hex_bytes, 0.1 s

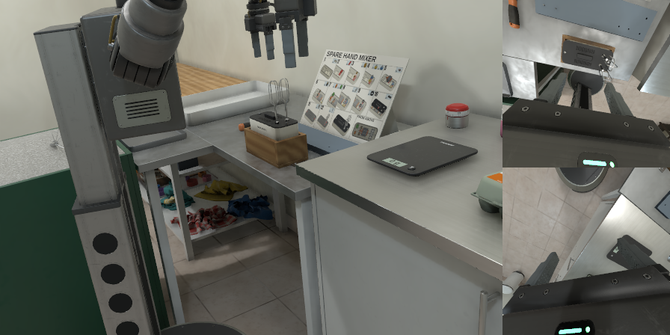R 75 170 1036, 0 100 0, 30 0 95, 110. L 11 237 1545, 1 100 1, 46 1 -89, 72. Base. Camera 568, -4 36 93, 99 12 0

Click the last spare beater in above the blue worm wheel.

8008008008008008000007BD7607E2800800800452800800800
